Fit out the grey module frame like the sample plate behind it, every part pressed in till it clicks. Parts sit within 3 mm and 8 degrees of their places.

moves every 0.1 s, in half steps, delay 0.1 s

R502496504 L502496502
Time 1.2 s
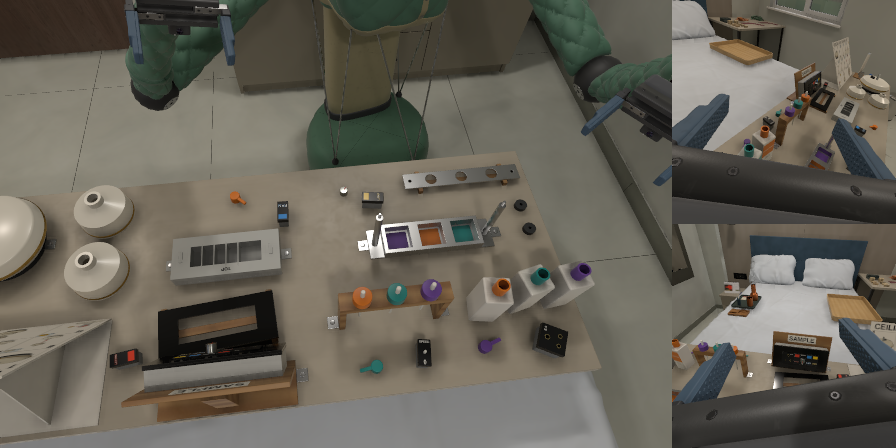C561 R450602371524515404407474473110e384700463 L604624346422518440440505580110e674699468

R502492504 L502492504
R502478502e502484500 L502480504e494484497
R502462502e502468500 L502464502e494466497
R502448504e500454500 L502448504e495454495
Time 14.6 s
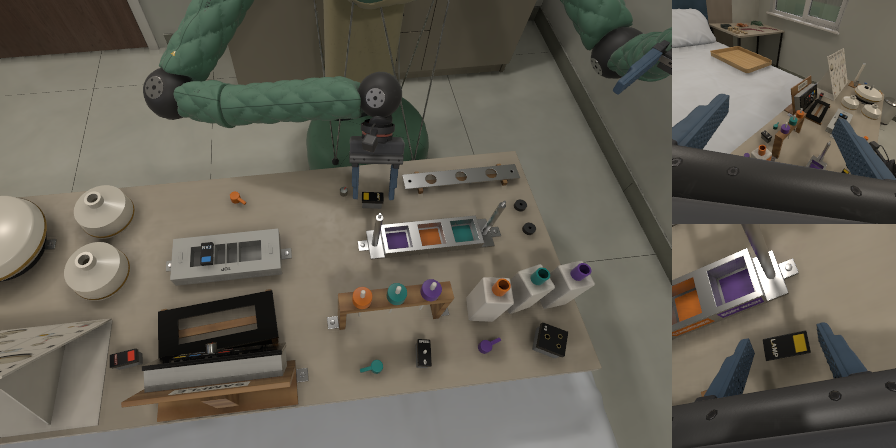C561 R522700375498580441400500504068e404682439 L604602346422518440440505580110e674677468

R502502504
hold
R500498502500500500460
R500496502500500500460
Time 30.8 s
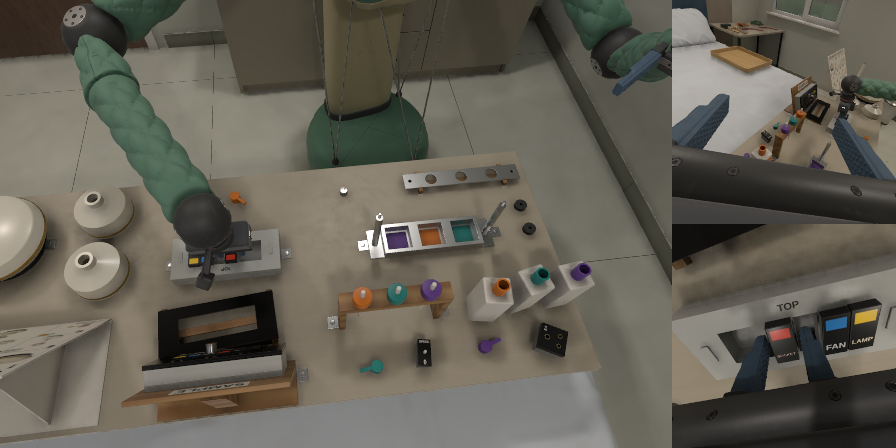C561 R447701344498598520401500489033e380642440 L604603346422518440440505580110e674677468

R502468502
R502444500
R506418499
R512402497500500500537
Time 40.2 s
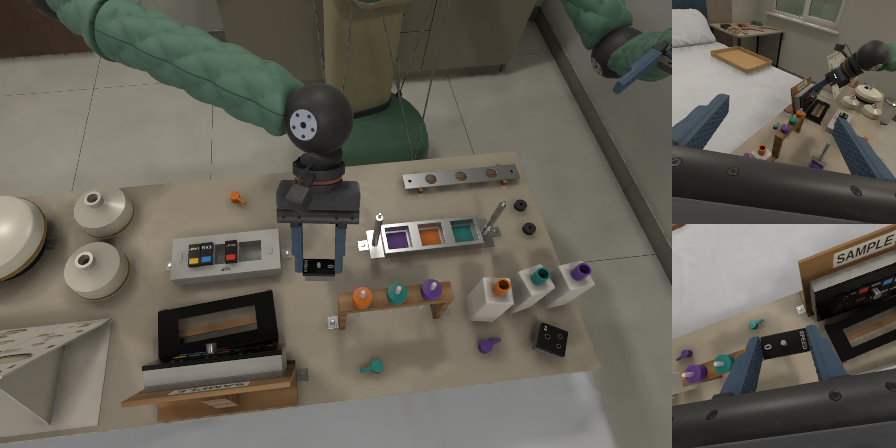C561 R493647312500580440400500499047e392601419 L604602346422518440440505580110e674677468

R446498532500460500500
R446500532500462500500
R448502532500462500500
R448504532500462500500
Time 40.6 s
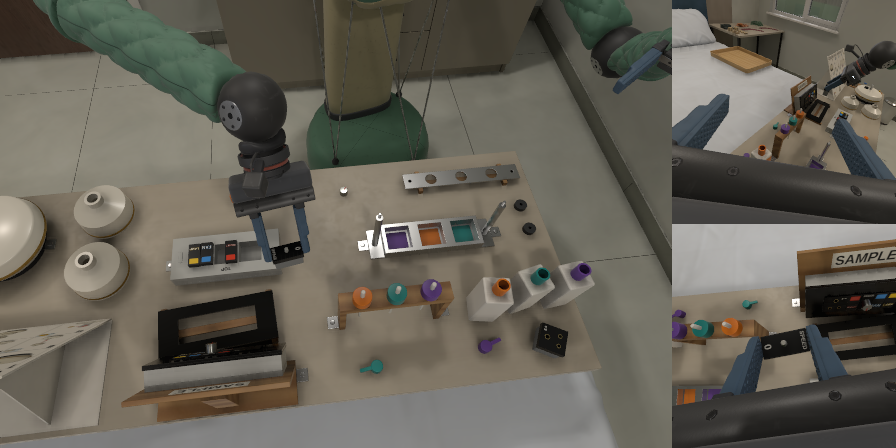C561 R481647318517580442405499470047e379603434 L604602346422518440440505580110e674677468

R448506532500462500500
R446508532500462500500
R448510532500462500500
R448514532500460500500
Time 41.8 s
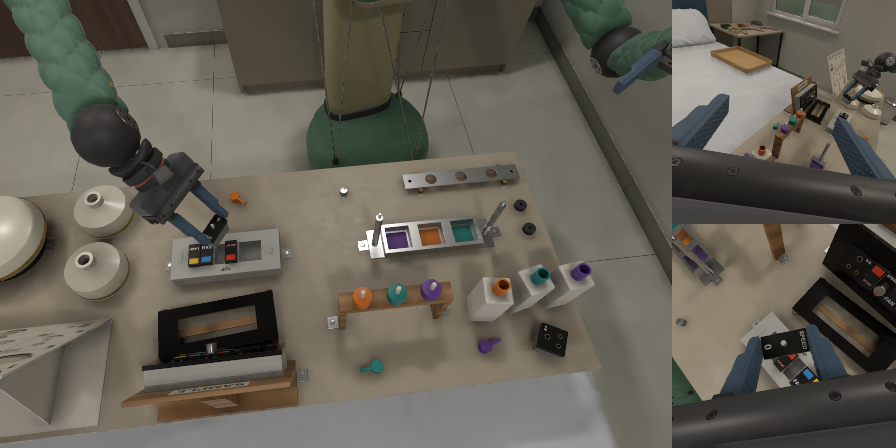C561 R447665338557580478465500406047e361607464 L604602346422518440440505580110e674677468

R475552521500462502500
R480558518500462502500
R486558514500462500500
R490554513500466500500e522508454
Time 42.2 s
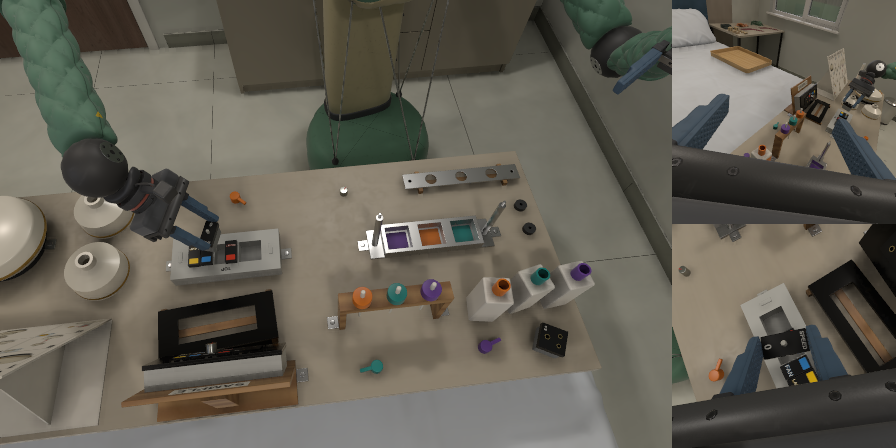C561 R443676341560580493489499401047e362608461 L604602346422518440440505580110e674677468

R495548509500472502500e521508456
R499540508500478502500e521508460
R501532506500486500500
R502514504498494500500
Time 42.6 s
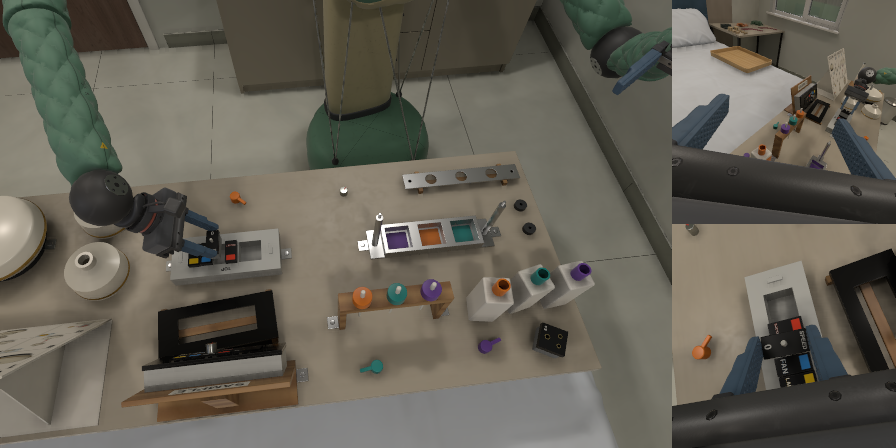C561 R442687343560580505509500400047e365610456 L604603346422518440440505580110e674678468

R500504504
hold
hold
hold
R504502500502498500500
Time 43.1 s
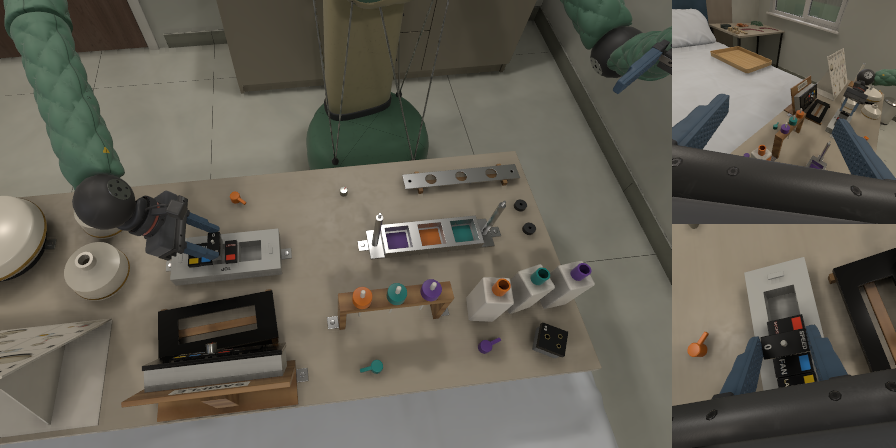C561 R442689343560580505510499401047e365610455 L604602346422518440440505580110e674677468

R504508500
R504518500500498502500
R502524502
R502524504
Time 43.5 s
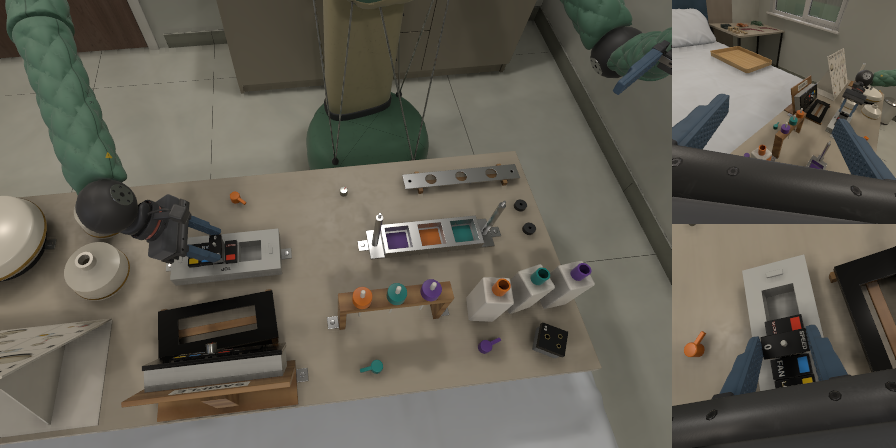C561 R442691342560580507511500401047e366611453 L604603346422518440440505580110e674677468

R500524504
R502522502
R502522502
R502518502
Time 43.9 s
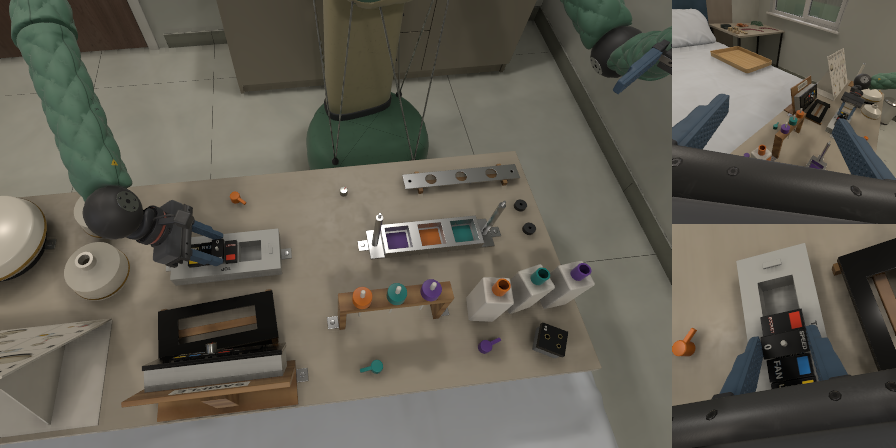C561 R442696343560580507512500401047e367612452 L604602346422518440440505580110e674677468

R502520502
R502522502
R502524504
hold
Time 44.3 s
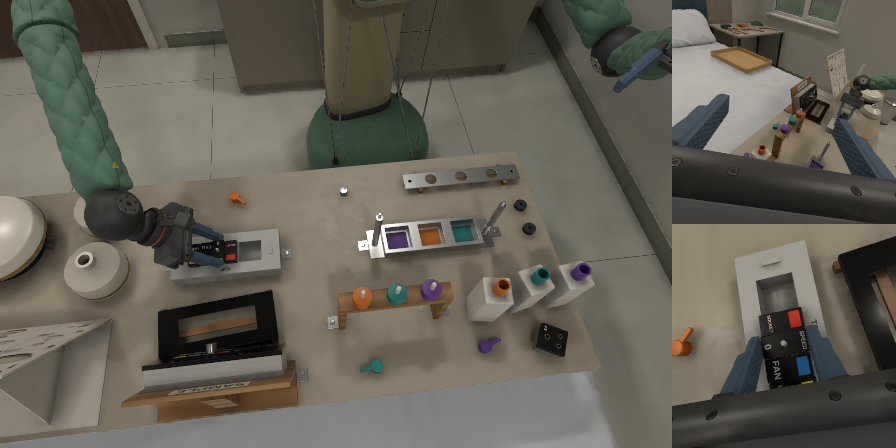C561 R442698343560580507512500401047e367612451 L604602347422518440440505580110e674677468

R502512504
hold
hold
R502506502
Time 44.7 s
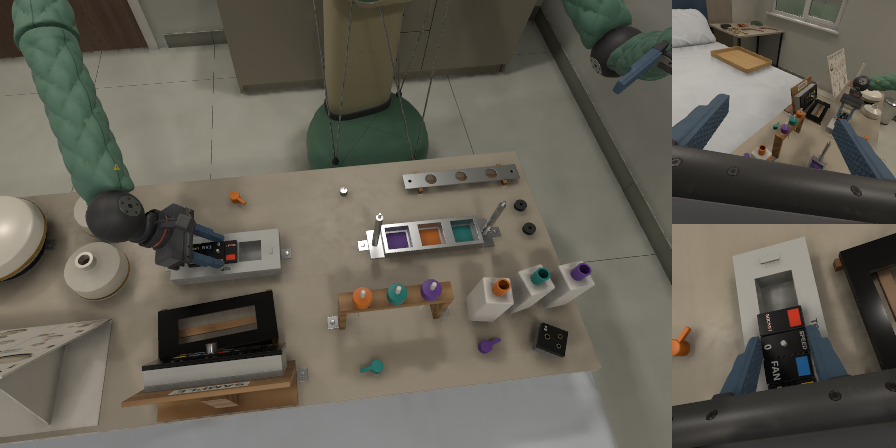C561 R442698343560580507512500401047e367612451 L604602346422518440440505580110e674677468

R504500502500500502513
hold
R504498502
R502494504
R502490504
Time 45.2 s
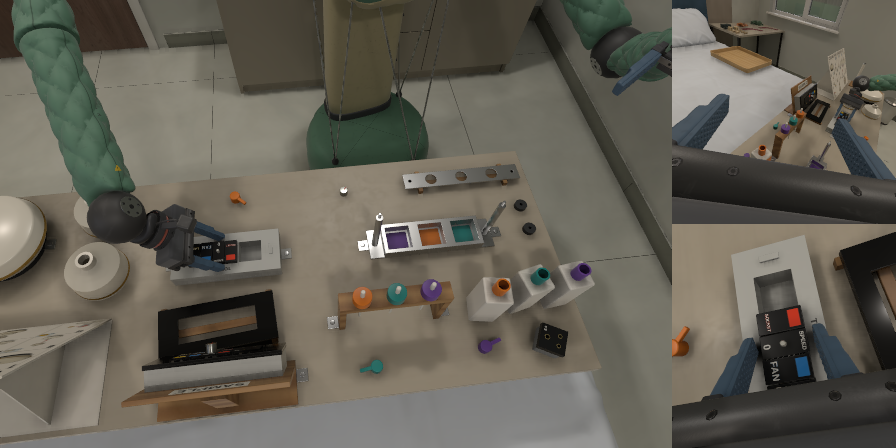C561 R443699342559580507512500401060e367612451 L604602346422518440440505580110e674677468

R502470504500496502500
R502444502500492504500
R508420503497484508500
R518406502497478510508
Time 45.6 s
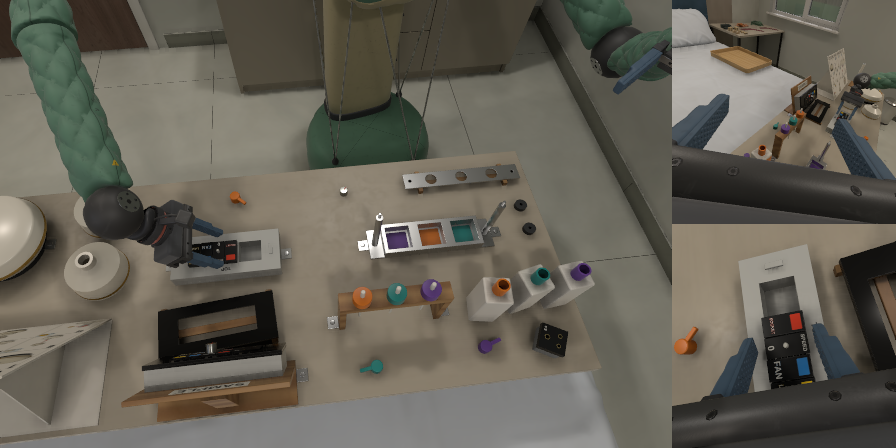C561 R443693343558581509515500401060e367611452 L604602346422518440440505580110e674677468

R533402496497474512500
R547408492496472514500
R562416487496472514500e542484433
R572430485496472514500e549484427
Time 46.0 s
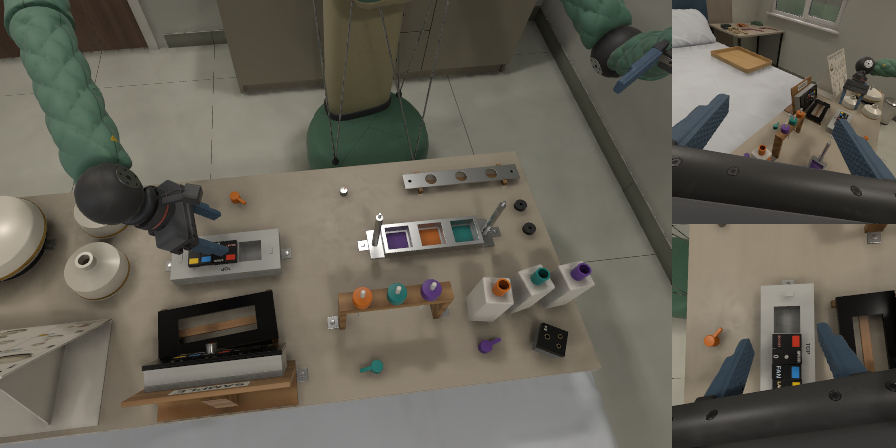C561 R451671341547587517535499406068e371608444 L604602346422518440440505580110e674677468

R583436482494472513500e560486421
R587448482492472513500e564484419
R591456479493472511500
R593464479493472511500
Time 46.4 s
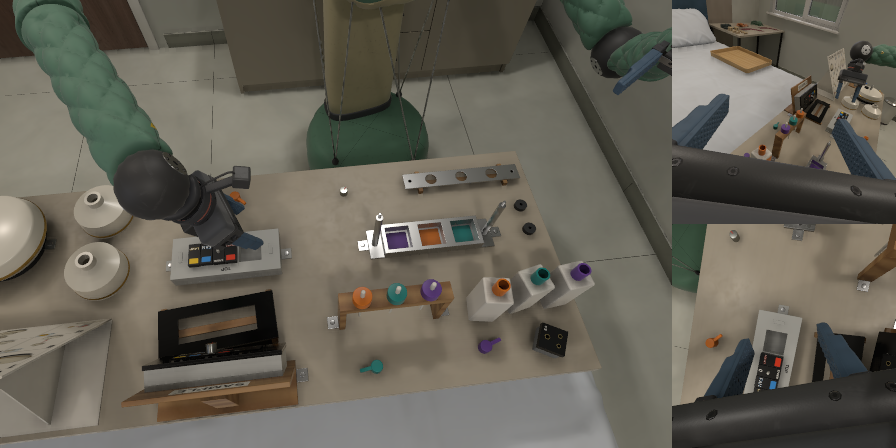C561 R468660336534592522554500416068e382604430 L604602346422518440440505580110e674677468

R597470478491472511500
R597476478491472511500
R600480476491472509500e590488422
R598484476489474509500e589484430
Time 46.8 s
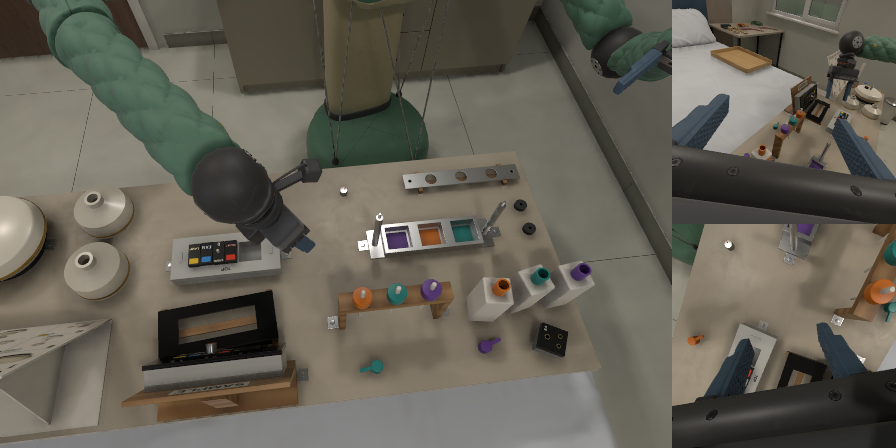C561 R487655331523595522569500427068e394602418 L604602346422518440440505580110e674677468

R602486474489472509500
R600490474489472509500
R600492474487472507500
R600494476487474507500
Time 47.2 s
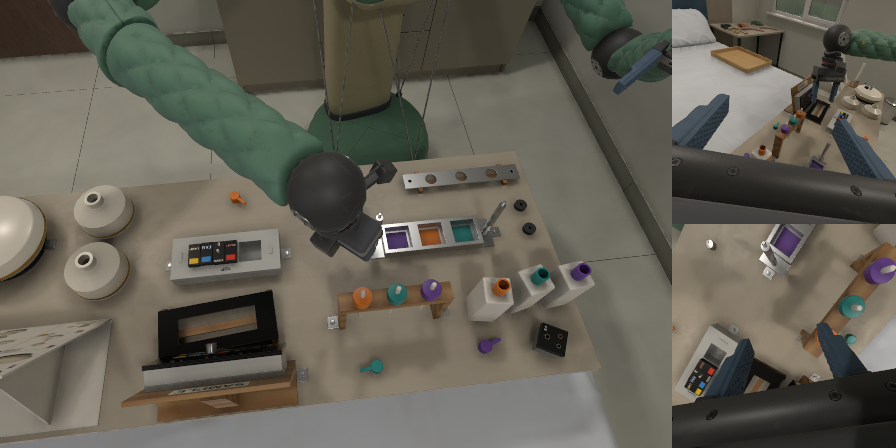C561 R508652325512597519582501443068e411598405 L604602346422518440440505580110e674677468

R604496474487476507500e607490446
R602498474489480505500
R602500476494488503500
R602504476
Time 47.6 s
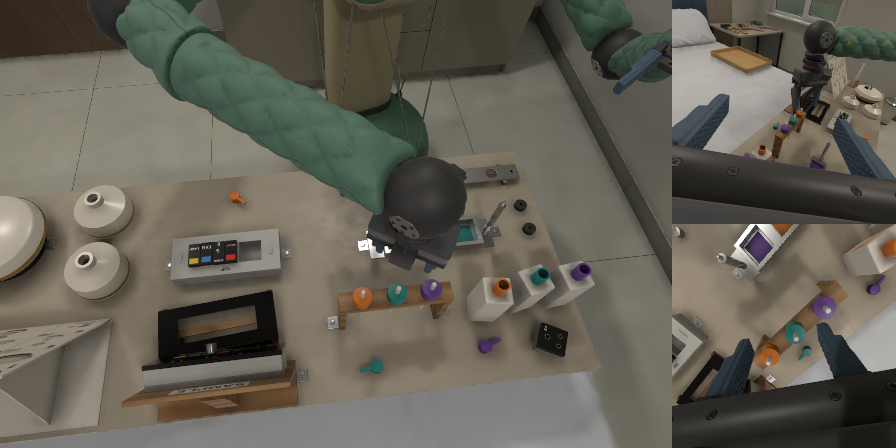C561 R533652317504599512592501460068e436595393 L604602346422518440440505580110e674678468

R604506476
R604508476
R606510476
R604514476
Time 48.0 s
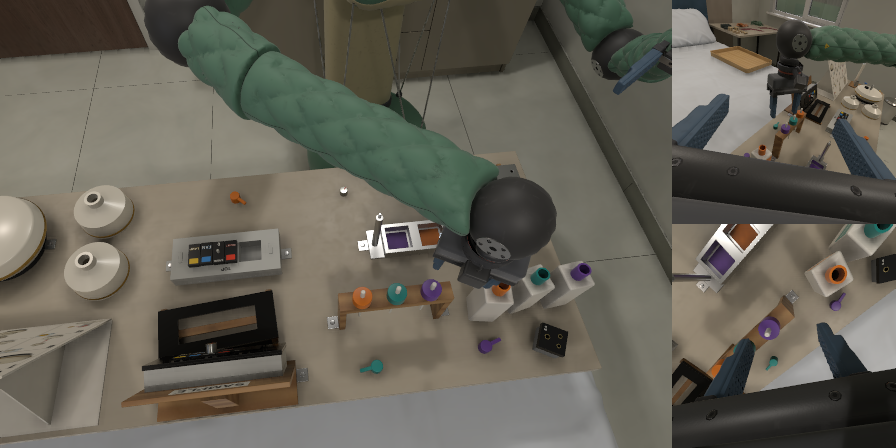C561 R552654312504599512592501461068e452596387 L604602346422518440440505580110e674677468

R599520478e629518481
R599524478
R595528477
R593540479
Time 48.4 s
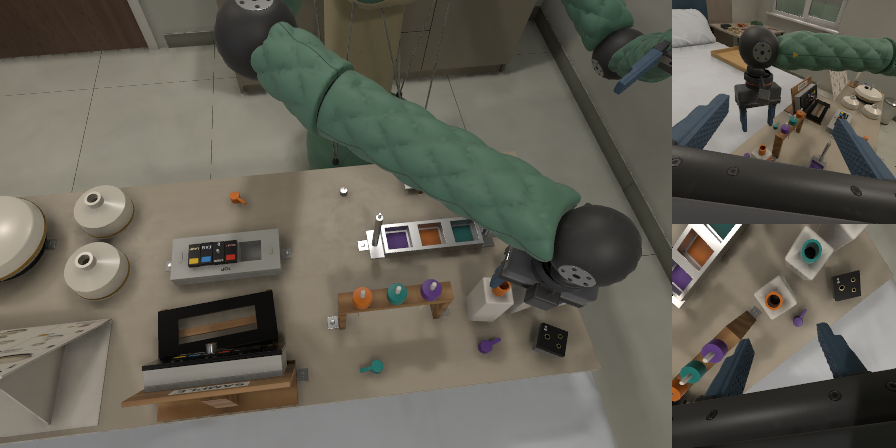C561 R575659306504599512592501461068e476598383 L605602346422518440440505580110e674677468

R587550480
R581558482
R570572484
R554580488
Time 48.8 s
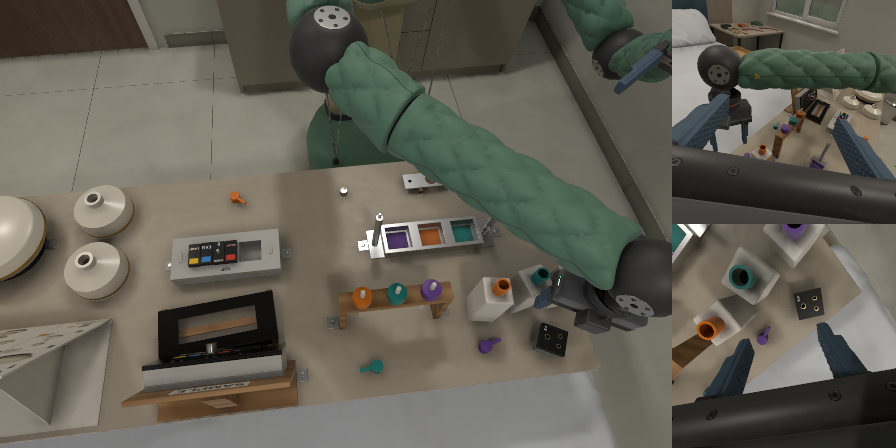C561 R596672300504599512592501461068e506608385 L605602346422518440440505580110e674677468

R533580494
R516572498
R504554500
R500540504
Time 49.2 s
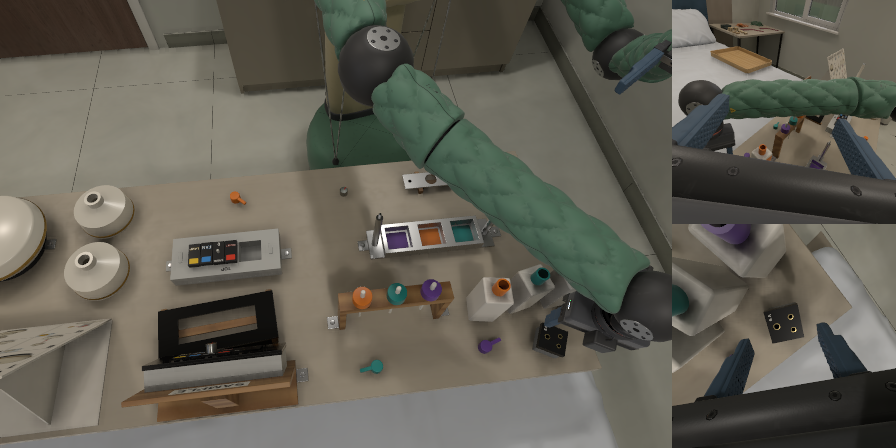C561 R603689298504599512592501461068e517617387 L605602346422518440440505580110e674677468

R496520503
hold
hold
hold
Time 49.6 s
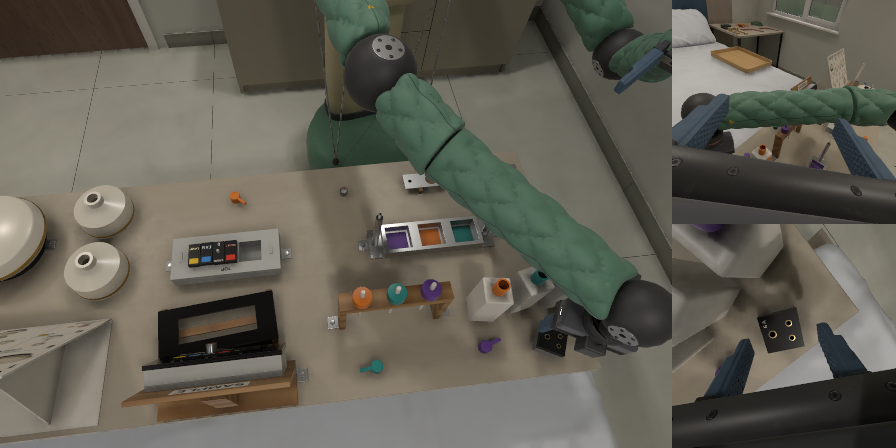C561 R604693298504599511592501461068e517618387 L605602347422518440440505580110e674677468

R494514503500498498500
R489532505
R489538505
R494530503
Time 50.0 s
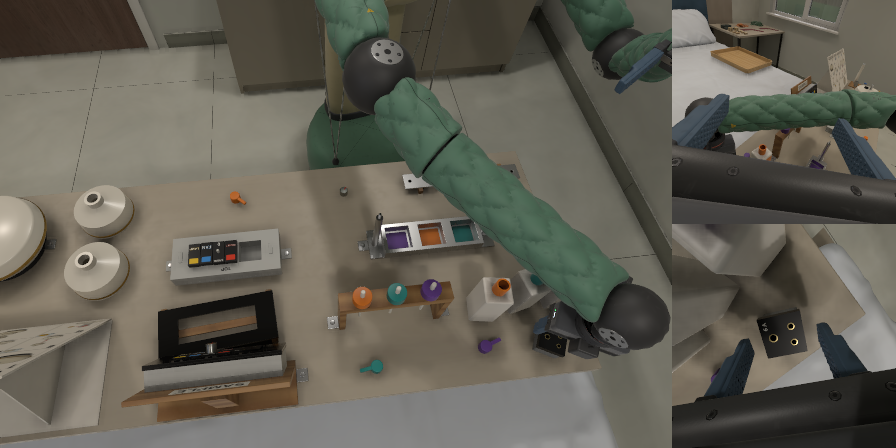C561 R603698298505599512592500462068e517621388 L605602347422518440440505580110e674677468

R498516504
R497506506
hold
hold
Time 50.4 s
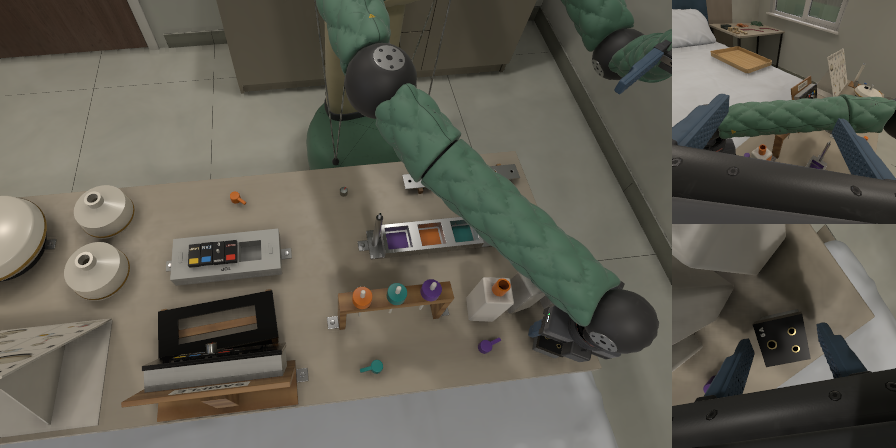C561 R603702298505599511592500462068e518623388 L605602346422518440440505580110e674677468

R496496503500498500460
R496496503500498500460
R498496504500500500460
R497496506498502500460
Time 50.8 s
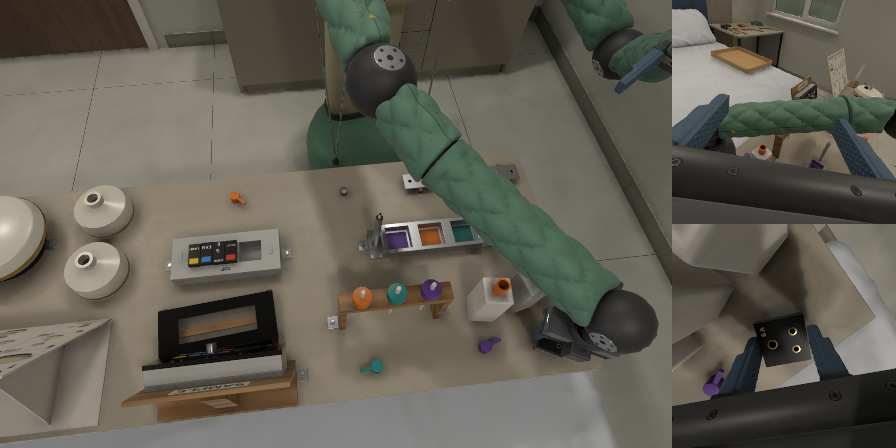C561 R602702298504599512593500462047e518623388 L605602346422518440440505580110e674677468

R495496505498500500490
R494496503500500498490
R496496503500500498490
R498496504500500500500
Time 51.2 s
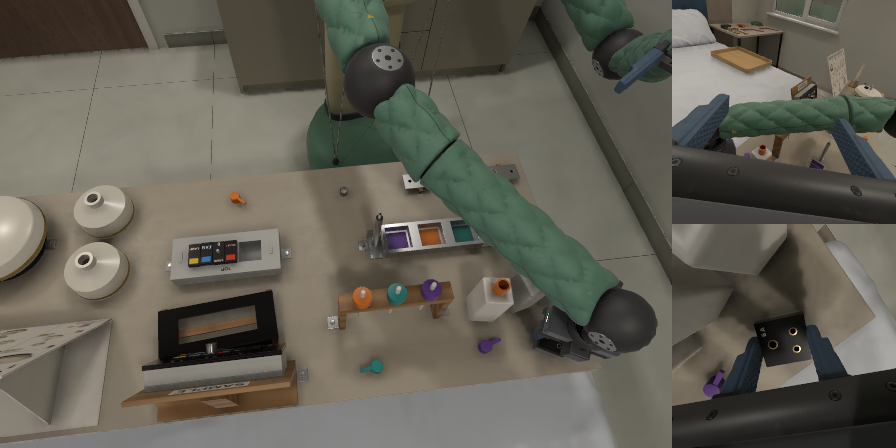C561 R602702298505599511592500462047e517623388 L605602346422518440440505580110e674677468

hold
hold
hold
R495468505
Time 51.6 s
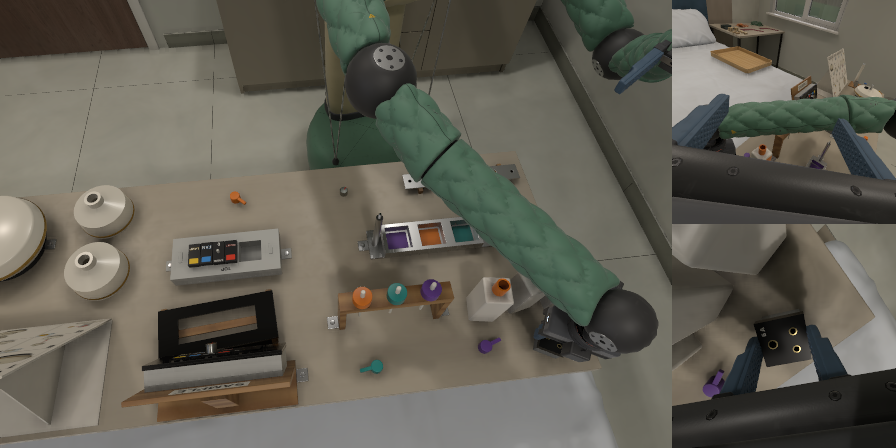C561 R603702298505599511592500462047e518623388 L605602346422518440440505580110e674677468

R496442503500504500500
R496422502500516500500
R498422504500526500500
R493426505500534498500
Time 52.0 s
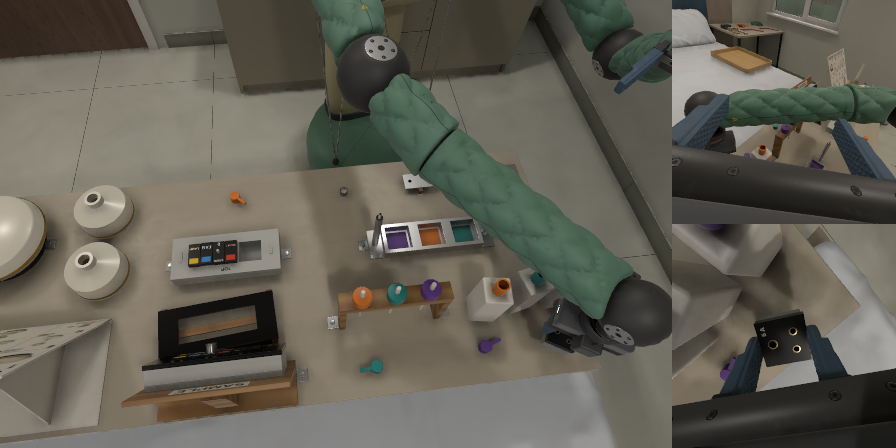C561 R602690298505599511589500455047e515618387 L605602346422518440440505580110e674677468

R487432505500538498500
R481436506500538500500
R479438508500538500500
R473442511500538500500
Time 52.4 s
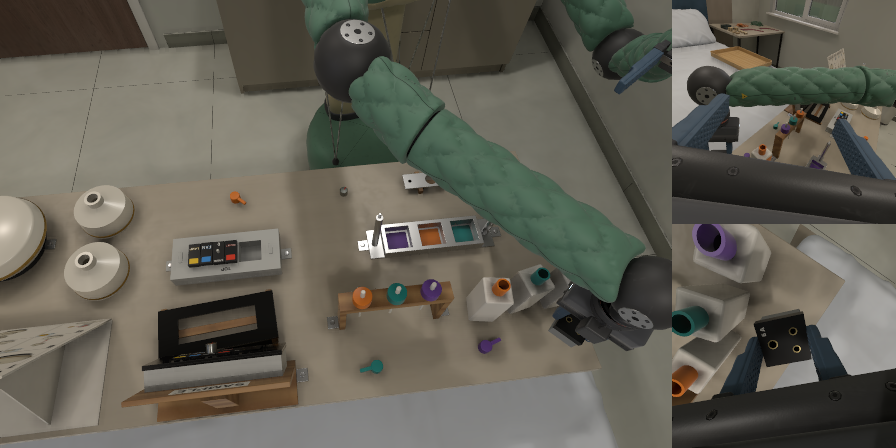C561 R600676299508599509573500432047e506610385 L605602346422518440440505580110e674677468

R467444510500538500500e474478495
R460448511500538498500e468478496 Le493498495
R458450515502538498500
R454456517502538500500
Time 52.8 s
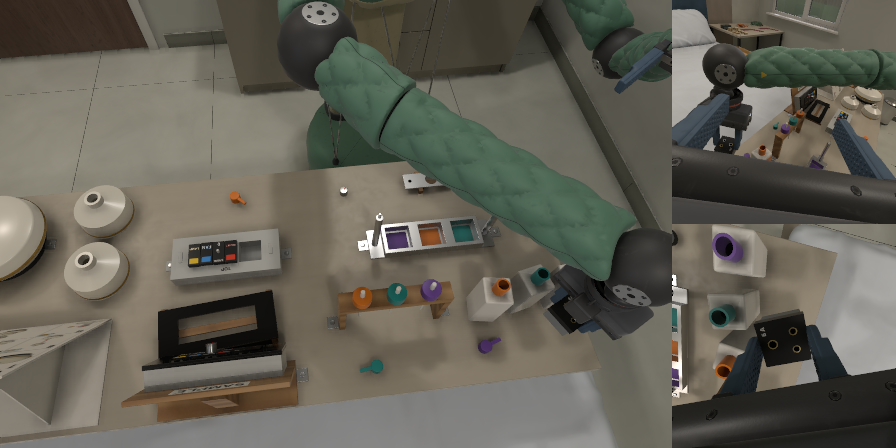C561 R593665301511599505551499414047e493602383 L605602347422518440440505580110e674677468

R452460516500538500500
R450464516500538500500
R447468518502538500500
R445470518500538500500
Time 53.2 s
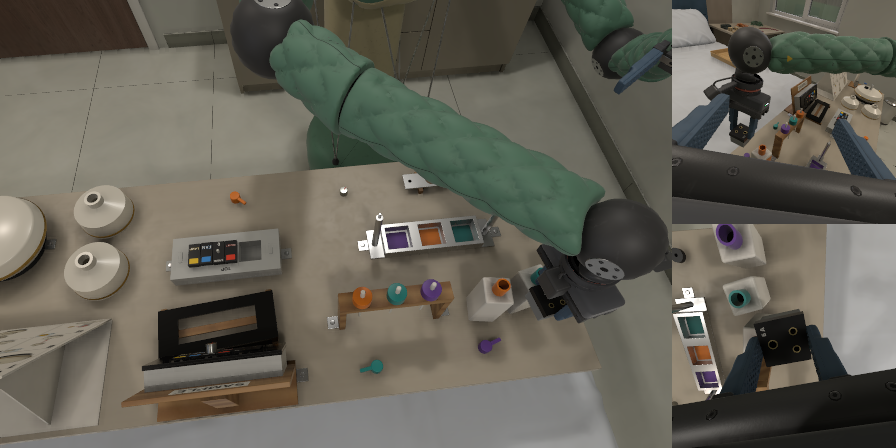C561 R583658304512599503524500403047e478597383 L605602346422518440440505580110e674677468

R444474517500538500500
R444478517500538498500
R441478519500538498500
R443480519502536500500
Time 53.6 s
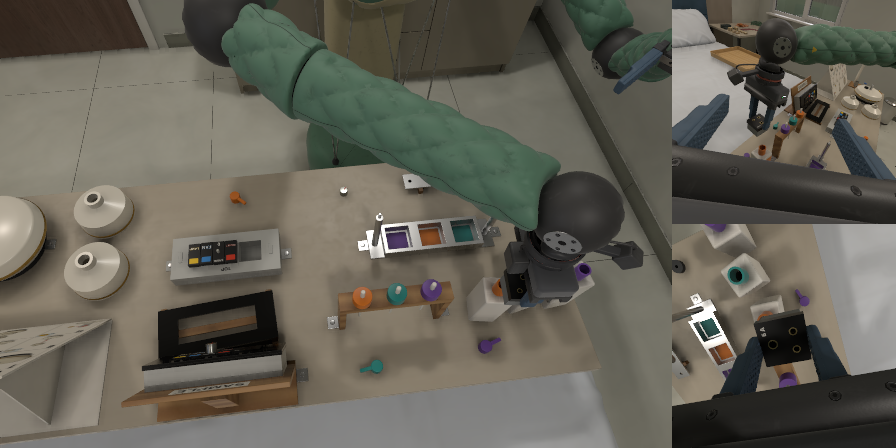C561 R569652308513599498491499400047e459593386 L605602346422518440440505580110e674677468

R443484519502538500500
R441486519500540500500e456494511
R439486521500538500500e458492511
R441486521500538500500e465494510
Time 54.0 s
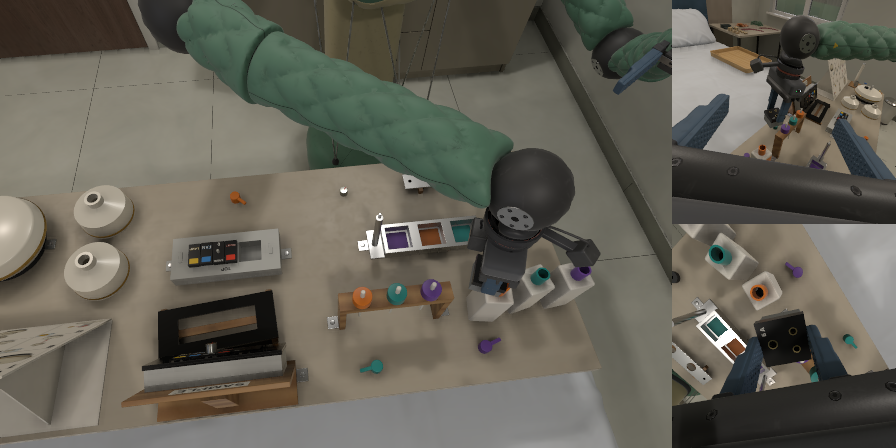C561 R557650312512599495466500406047e449591389 L604602346422518440440505580110e674677468

R443490519502538500500
R441490519502538500500
R443492519500536500500
R441494521500538502500
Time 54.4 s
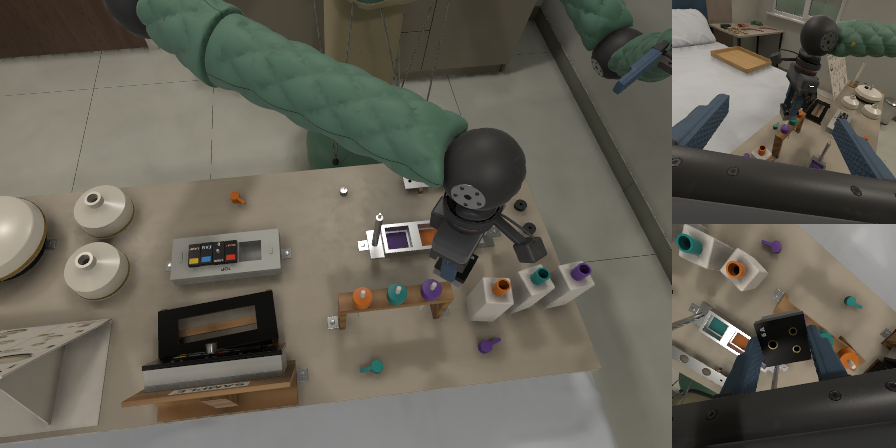C561 R545649315511599493441500419047e436588393 L604602346422518440440505580110e674677468

R441494521500538500500
R441494521500538500500
R439496521500540500500
R443496519502538500500
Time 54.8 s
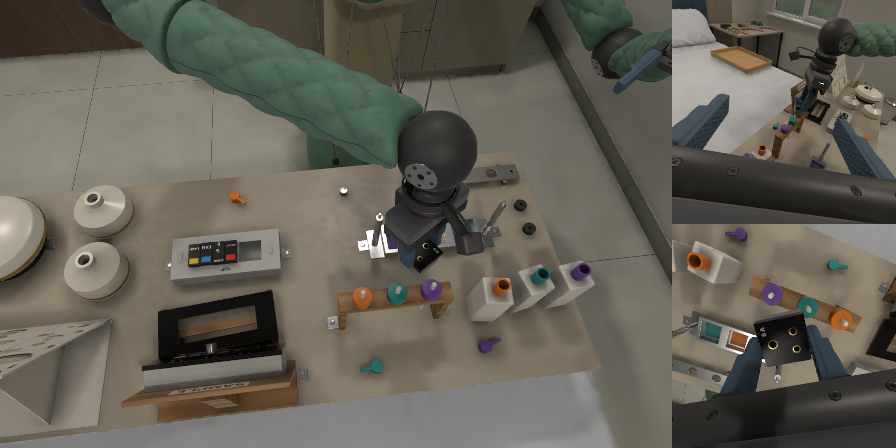C561 R531648320508599490420500440047e424588398 L604602346422518440440505580110e674677468

R441498521502538500500e470498517
R441498521500538502500e470500517
R439498521500538502500e468506518
R441500521500538500500e470506518
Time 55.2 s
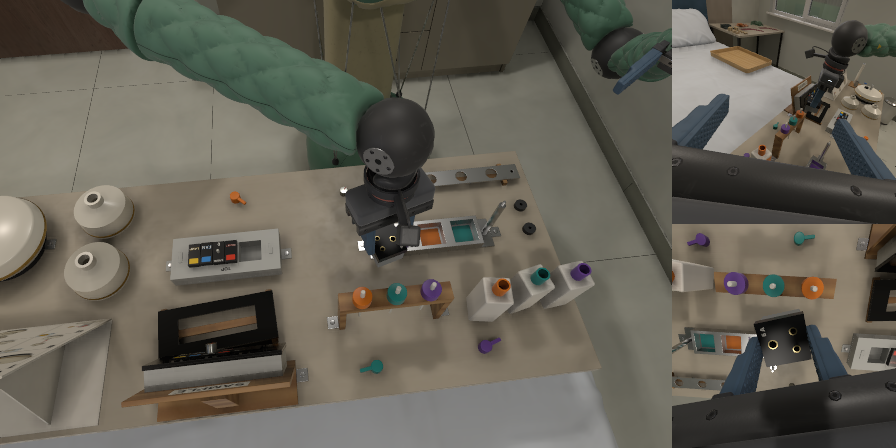C561 R518649324505599488406500465047e414587404 L604602346422518440440505580110e674677468

R441500521500538500500
R441500521500538500500
R443502519500536500500
R443504521502538500500
